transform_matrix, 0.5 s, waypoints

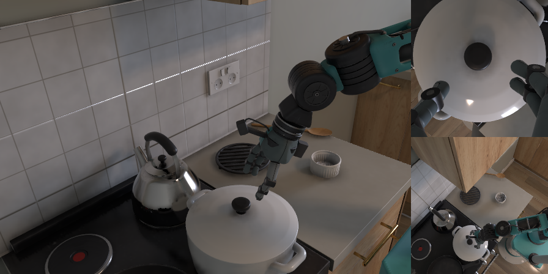R 354 360 224, 27 29 -92, 74 -68 1, 62, tips 0 -39 122, 19 38 123, 0 38 123, -19 85 110. Camera -37 840 693, 65 -57 -50, -68 -73 -5
matrix: 0.619 0.736 0.274 0.354 0.676 -0.677 0.290 0.360 0.399 0.006 -0.917 0.224; gripper: 0.062; thumb: 0.000 -0.039 0.122; index: 0.019 0.038 0.123; middle: 0.000 0.038 0.123; ring: -0.019 0.085 0.110

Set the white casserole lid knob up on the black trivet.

matrix: 0.619 0.735 0.275 0.371 0.675 -0.678 0.291 0.382 0.400 0.006 -0.916 0.169; gripper: 0.063; thumb: 0.000 -0.039 0.121; index: 0.019 0.039 0.123; middle: 0.000 0.039 0.123; ring: -0.019 0.086 0.109
